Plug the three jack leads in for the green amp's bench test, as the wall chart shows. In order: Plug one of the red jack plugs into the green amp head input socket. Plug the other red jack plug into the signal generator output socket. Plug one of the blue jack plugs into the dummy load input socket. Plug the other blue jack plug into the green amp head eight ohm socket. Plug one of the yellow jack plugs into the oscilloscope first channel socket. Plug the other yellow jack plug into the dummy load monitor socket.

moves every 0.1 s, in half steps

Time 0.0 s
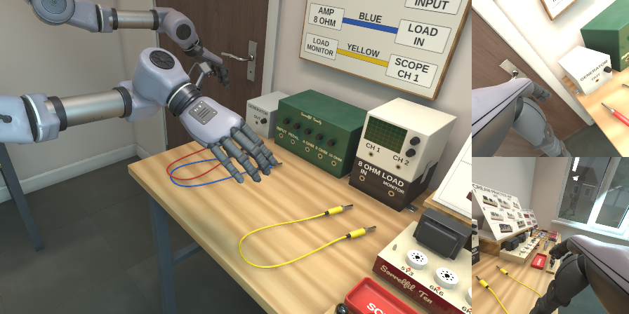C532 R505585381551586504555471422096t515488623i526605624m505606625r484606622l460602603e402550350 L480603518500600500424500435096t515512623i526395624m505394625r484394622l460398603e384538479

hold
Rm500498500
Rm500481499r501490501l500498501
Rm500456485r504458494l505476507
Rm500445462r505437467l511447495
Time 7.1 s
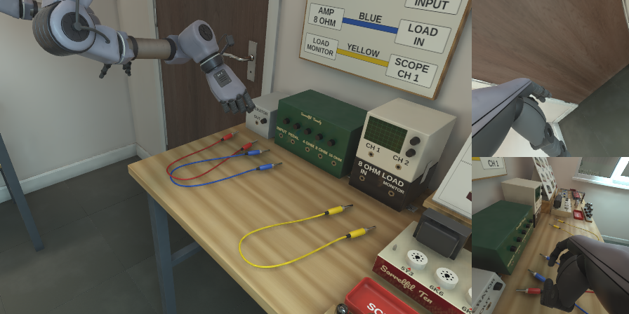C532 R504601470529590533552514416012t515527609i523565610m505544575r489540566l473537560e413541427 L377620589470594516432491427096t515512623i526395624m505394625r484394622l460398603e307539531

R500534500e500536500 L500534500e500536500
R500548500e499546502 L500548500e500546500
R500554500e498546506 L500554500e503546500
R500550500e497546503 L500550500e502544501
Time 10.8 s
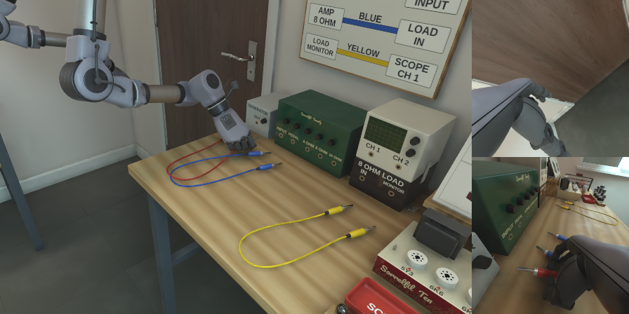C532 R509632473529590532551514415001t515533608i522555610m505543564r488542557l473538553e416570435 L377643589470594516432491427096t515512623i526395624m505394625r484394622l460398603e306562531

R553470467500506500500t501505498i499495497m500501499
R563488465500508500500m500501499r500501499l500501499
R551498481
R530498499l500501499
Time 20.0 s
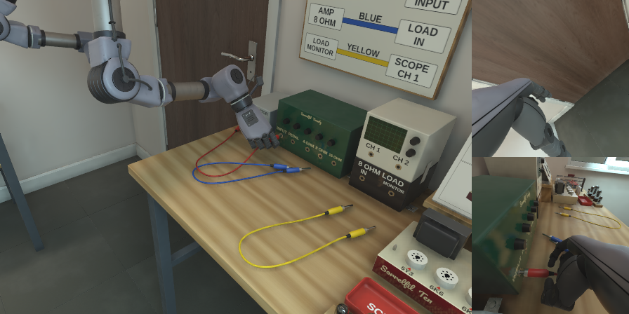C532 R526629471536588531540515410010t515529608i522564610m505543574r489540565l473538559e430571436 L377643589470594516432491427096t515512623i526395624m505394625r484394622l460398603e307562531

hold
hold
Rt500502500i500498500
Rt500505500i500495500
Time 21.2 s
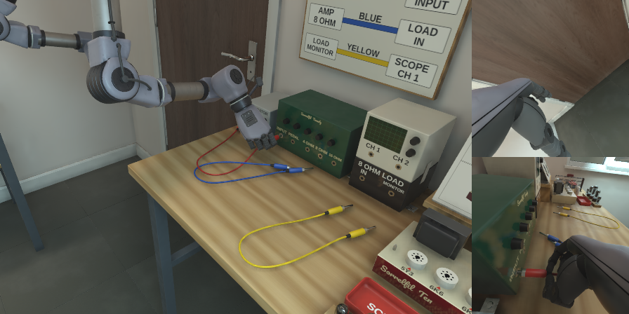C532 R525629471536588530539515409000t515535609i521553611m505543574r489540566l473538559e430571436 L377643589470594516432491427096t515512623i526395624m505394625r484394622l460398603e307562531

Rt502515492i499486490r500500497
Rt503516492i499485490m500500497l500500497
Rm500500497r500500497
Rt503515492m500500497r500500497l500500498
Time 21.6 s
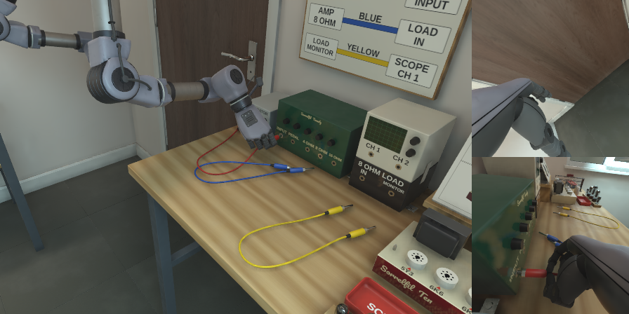C532 R525629471536588530539515409000t515537608i521552610m505543570r489540562l473538556e430571436 L377643589470594516432491427096t515512623i526395624m505394625r484394622l460398603e307562531

Rm500500497l500500498
Ri499485489m500500497r500501497l500500498
hold
Rm500500497r500501497l500501498
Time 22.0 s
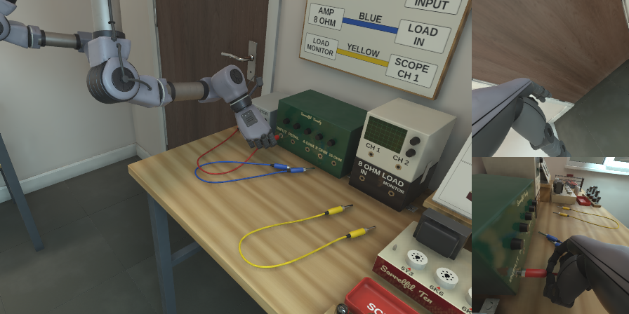C532 R525629471536588530539515409000t515537608i521552610m505543567r488541558l473538554e430571436 L377643589470594516432491427096t515512623i526395624m505394625r484394622l460398603e307562531

R503498505501500498500
R508496512503500497500
R512496516504502495500m500501498r500501499l500501498
R517494520505502494500
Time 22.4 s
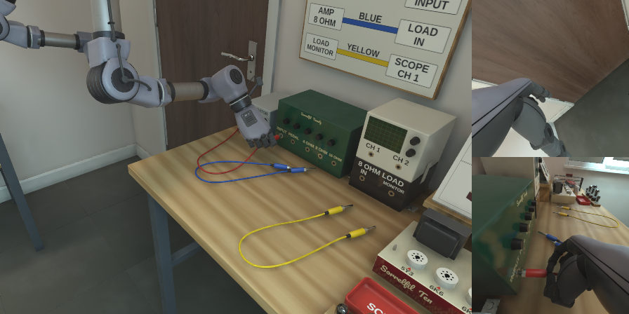C532 R525629471537588530538515409000t514538608i521553610m505544564r488542556l473539552e430571437 L377643589470594516432491427096t515512623i526395624m505394625r484394622l460398603e306562531

R520492523505502494500
R521490524505500494500
R521490524505500494500
R522490527505500494500
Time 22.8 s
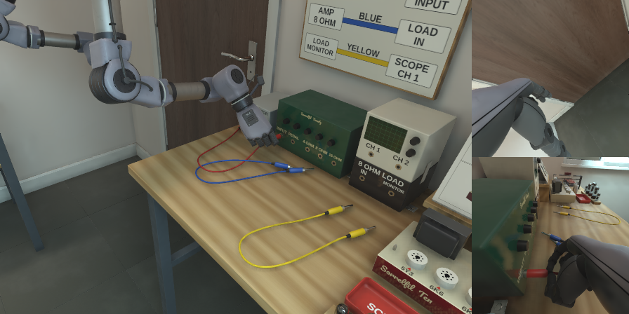C532 R527629473540586532536517408000t514538607i521554611m505544563r488543556l472539551e430572439 L377643588470594516432491427096t515512623i526395624m505394625r484394622l460398603e306562531

R525488530504500493500
R528486532504500493500
R527490529503498497500
R529492525500494500500
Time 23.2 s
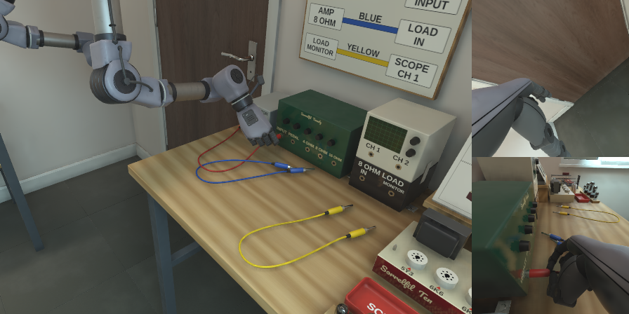C532 R528629474542585532535517408000t511541606i522555611m505544563r488543556l472539551e431573441 L376643588470594516432491427096t515512623i526395624m505394625r484394622l460398603e306562531

R529492525499494502500
hold
hold
hold
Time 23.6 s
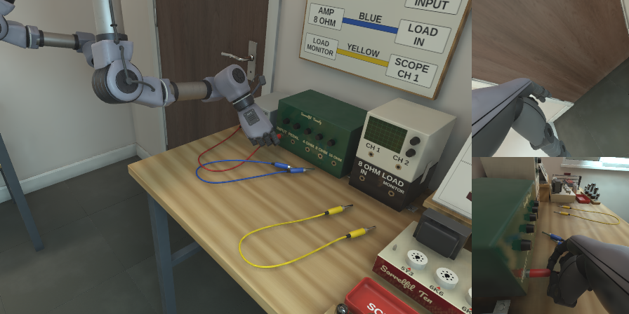C532 R528629474540587531536516408000t511540605i522555611m505544563r488543556l472539551e432573441 L376643588470594516432491427096t515512623i526395624m505394625r484394622l460398603e306562531

R518494516
R508496507
R502498501
R498500499
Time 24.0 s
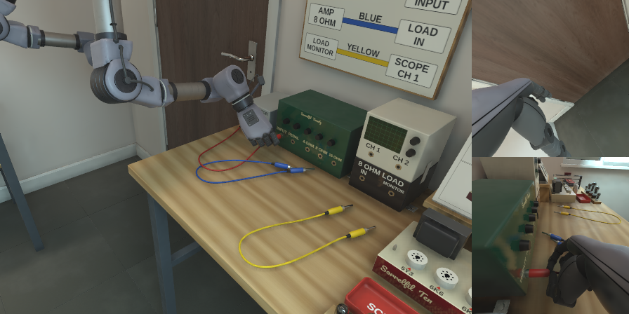C532 R528629473541586532537517408000t512540606i522555611m505544563r488543556l472539551e430572439 L377643589470594516432491427096t515512623i526395624m505394625r484394622l460398603e307562531

R498500499
hold
R500500500500498500500
hold
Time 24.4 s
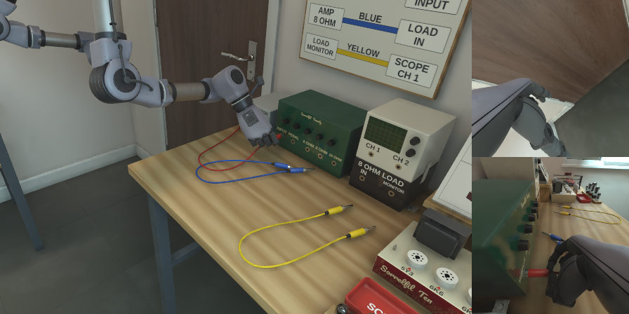C532 R528629473541586532537517409000t513539607i521554611m505544563r488543556l472539551e430572438 L377643589470594516432491427096t515512623i526395624m505394625r484394622l460398603e307562531

hold
hold
R498500499
R497500497
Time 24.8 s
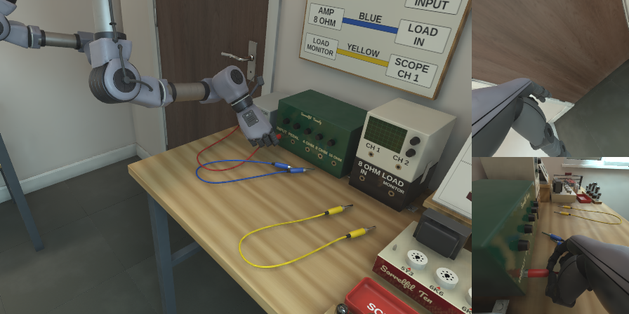C532 R528629473541586532537517409000t513539607i521554611m505544563r488543556l472539551e430572438 L377643589470594516432491427096t515512623i526395624m505394625r484394622l460398603e307562531

hold
hold
hold
hold
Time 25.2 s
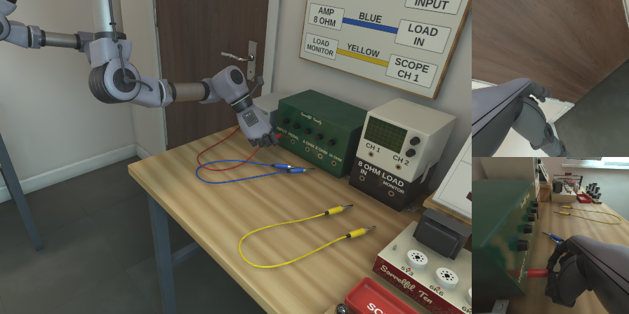C532 R527629473541586532537517409000t513539607i521554612m505544563r488543556l472539551e430572438 L377643589470594516432491427096t515512623i526395624m505394625r484394622l460398603e307562531

R500500500t504510495i499485489m500500501l500501500
R502500501t503502498i500495494m500500505r500499504l500499503
Rt502492501i501507497m500499509r500499505l500499504
R502500501t502488502i501512498m500499509r500497507l501497506
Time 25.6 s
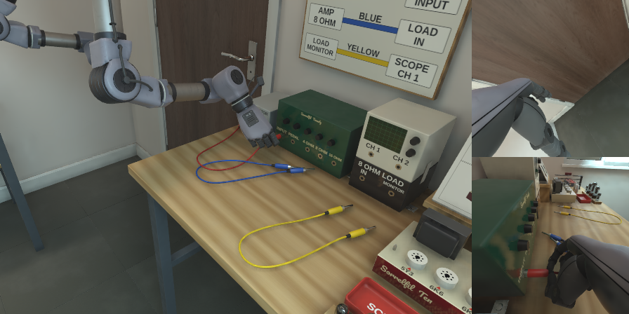C532 R527629473540586532537517409000t514537606i522555609m505544568r488542559l473539554e430572438 L377643589470594516432491427096t515512623i526395624m505394625r484394622l460398603e306562531

Rt502488502i501512500m500500506r500498507l500499506
Rt501494501i501506501
hold
R495492496
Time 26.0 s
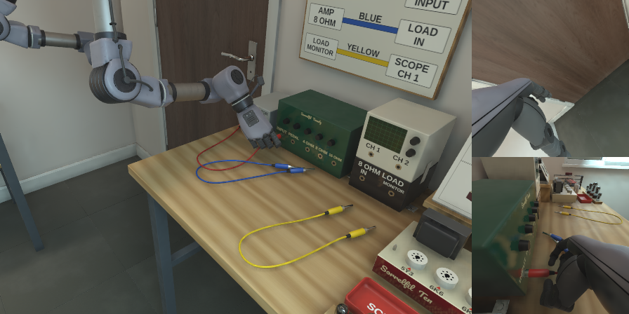C532 R528629473540586532538517409013t516527608i523566609m505544574r489540566l473538559e430572438 L377643589470594516432491427096t515512623i526395624m505394625r484394622l460398603e307562531

R489478491
R475458489500498500500
R461442490499496502500t499500500
R442448508497490503500
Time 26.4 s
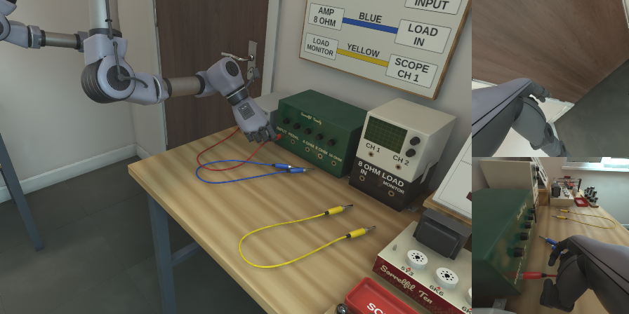C532 R523621471540586532539516409013t516527609i523566609m505544574r489540566l473538559e428568431 L377643589470594516432491427096t515512623i526395624m505394625r484394622l460398603e307562531

R429472536496482505500
R420496558496478505500
R419512565495476506500
R423522560495476506500
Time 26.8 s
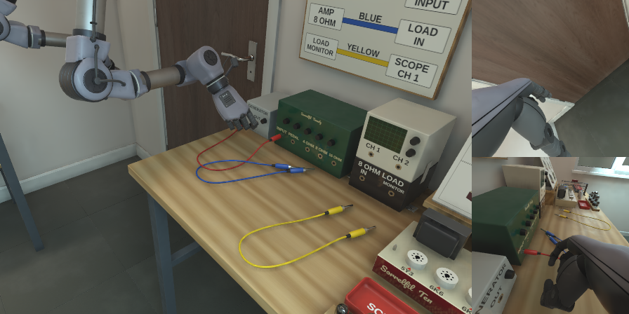C532 R507618481532588535551515415013t515527609i523566609m505544574r489540566l473538559e412571439 L377643589470594516432491427096t515512623i526395624m505394625r484394622l460398603e307562531

R433528553496480505500
R450524539497486503500
R470518525499490502500
R487508512500494500500
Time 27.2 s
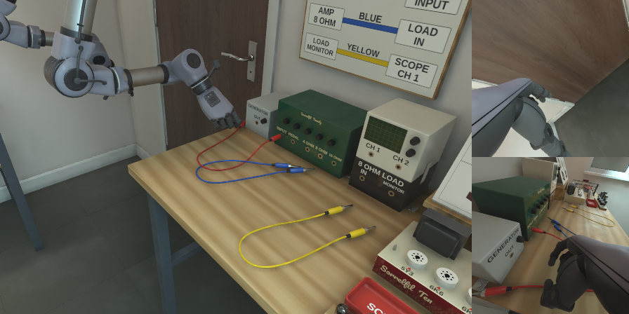C532 R495623490526590535560514421013t515527609i523566609m505544574r489540566l473538559e398573450 L377643589470594517432491427096t515512623i526395624m505394625r484394622l460398603e307562531

R495504503
R499500502
hold
hold
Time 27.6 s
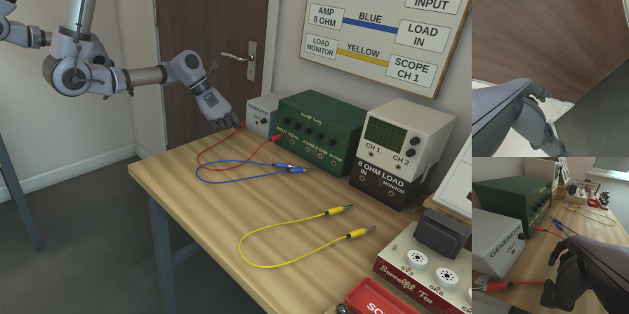C532 R495624491525590536561514422013t515527609i523566609m505544574r489540566l473538559e397573451 L377643589470594516432491427096t515512623i526395624m505394625r484394622l460398603e307562531

hold
hold
hold
hold
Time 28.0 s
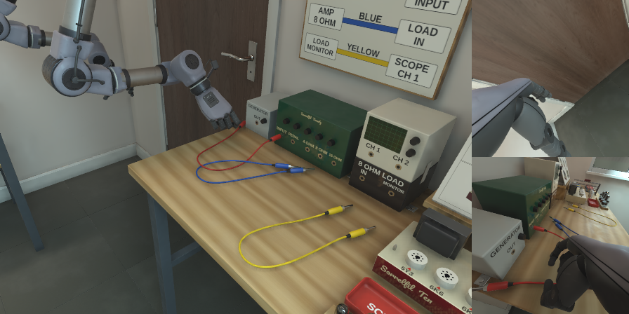C532 R495624491525590536561514422013t515527609i523566609m505544574r489540566l473538559e397573451 L377643589470594516432491427096t515512623i526395624m505394625r484394622l460398603e307562531

hold
hold
hold
hold
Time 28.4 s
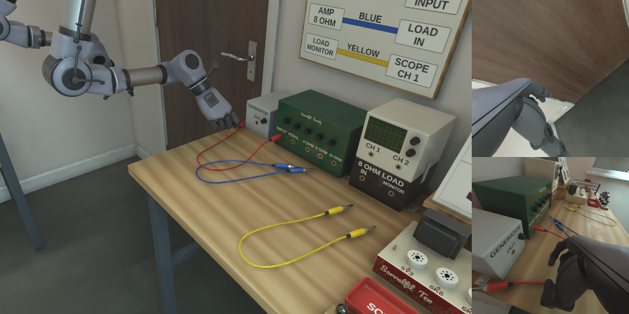C532 R495624491525590536561514422013t515527609i523566609m505544574r489540566l473538559e397573451 L377643589470594516432491427096t515512623i526395624m505394625r484394622l460398603e307562531

hold
hold
hold
R506502511
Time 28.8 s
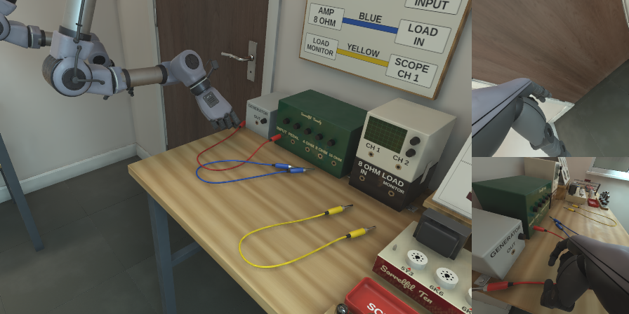C532 R495624491525590536561514422013t515527609i523566609m505544574r489540566l473538559e397573451 L377643589470594516432491427096t515512623i526395624m505394625r484394622l460398603e307562531

R513504525500502500500
R523506544
R531510556500502500500
R537520567500504500500
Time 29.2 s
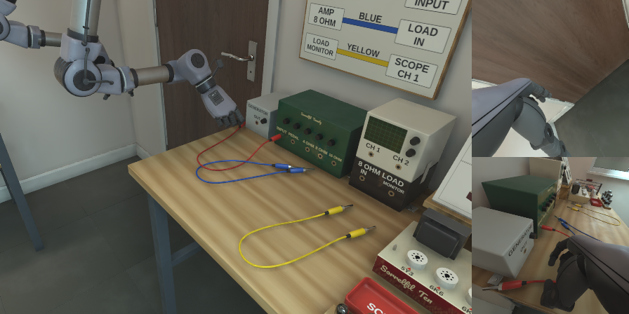C532 R499625499526590536560514421013t515527609i523566609m505544574r489540566l473538559e401576461 L377643589470594516432491427096t515512623i526395624m505394625r484394622l460398603e307562531

R537530567
R526544546500502500500
R513554522t501502500i500498500
R503546503t500505500i499495500
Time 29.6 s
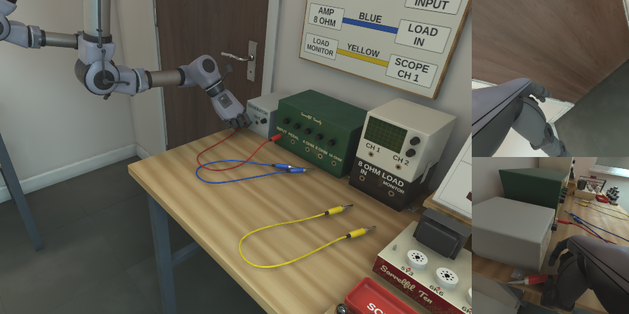C532 R505634509526590535558514420013t515527609i523566609m505544574r489540566l473538559e407579471 L377643589470594516432491427096t515512623i526395624m505394625r484394622l460398603e307562531

R500528500
R502512501t500503500i500495500
Rt500502500i499495500
Rt500502500
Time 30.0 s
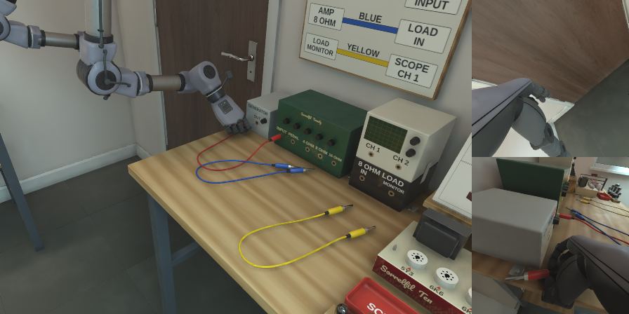C532 R505637509527590535558514420005t515532609i522559609m505544574r489540566l473538559e408579471 L377643589470594516432491427096t515512623i526395624m505394625r484394622l460398603e307562531

Rt500502500i499496501
Rt500503500i500496501
Rt500504500i500495500
Rt500502499i500498499
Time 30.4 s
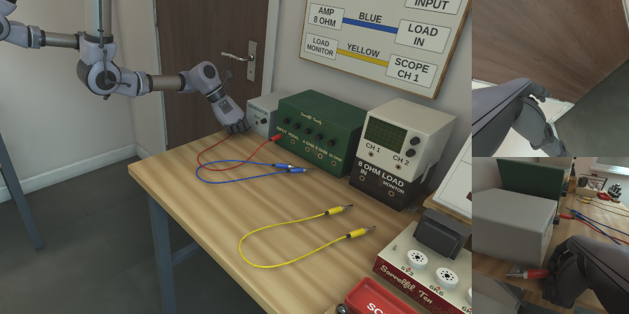C532 R505637509527590535558514420000t515534609i521554610m505544574r489540566l473538559e408579471 L377643589470594516432491427096t515512623i526395624m505394625r484394622l460398603e307562531

Rt501506497i500495496m500500498r500501498l500500498
Rt501510495i499491494m500500497r500500497
R497498497m500500497r500500497l500500497
R494488495t501506498i499494497m500500497r500500497
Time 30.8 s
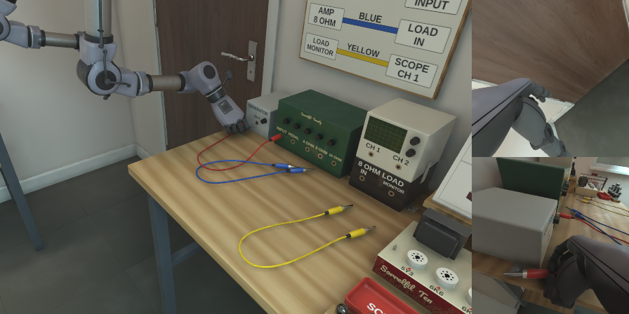C532 R505637509526590535558514420000t514537607i521552608m505544571r489540564l473538557e408579471 L377643589470594516432491427096t515512623i526395624m505394625r484394622l460398603e307562531

R485478487t502504499i500496498m500500497r500500497l500500498
R468474472m500500497r500500497l500500498
R454474455500504500500m500500497r500500497l500500498
R448472438500510500500i500495498m500500497r500501497l500501498
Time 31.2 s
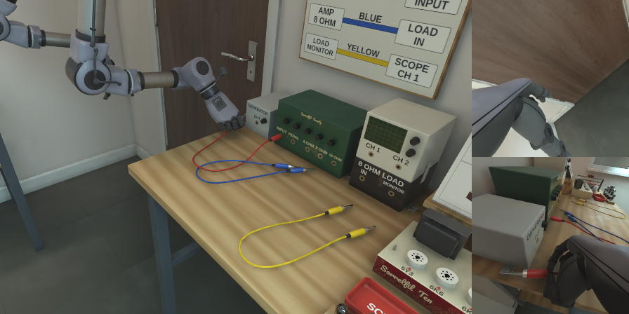C532 R499632503527590535557514419000t515536608i521553609m505544567r489540560l473538555e401577466 L377643589470594516432491427096t515512623i526395624m505394625r484394622l460398603e307562531

R463476433500518500500t502506498i500494497m500500497r500501497l500501498
R490486438500530500500m500500497l500501498
R514496448500536500500i500495497r500501498l500501498
R524498457500536500500i500494497m500501498
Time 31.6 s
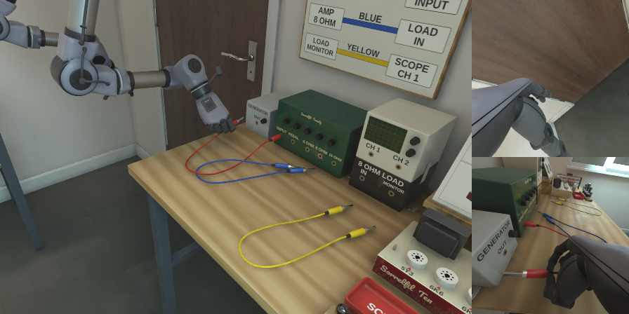C532 R496629490533590529541515410000t515536608i521553609m505544564r488541557l473539552e399575458 L377643589470594516432491427096t515512623i526395624m505394625r484394622l460398603e306562531

R525500469500530500500r500502499l500501499
R523500486499520502500i500495497
R520500502499510502500
hold
